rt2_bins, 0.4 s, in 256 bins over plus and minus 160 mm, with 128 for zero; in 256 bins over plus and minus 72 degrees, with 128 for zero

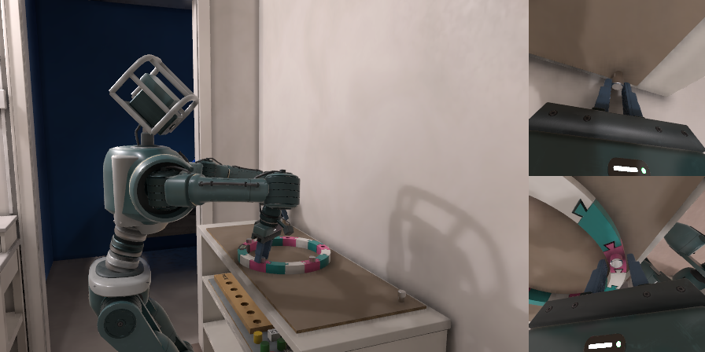R 371 -91 54, -14 18 -97, -79 -61 0, 36. L 685 438 43, 42 6 -91, -13 99 0, 20. Base. Camera -95 -1328 512, 35 92 -14, 93 -36 0

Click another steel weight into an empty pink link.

0 128 128 133 128 128 128 171 128 128 138 128 128 128 231 128 128 128
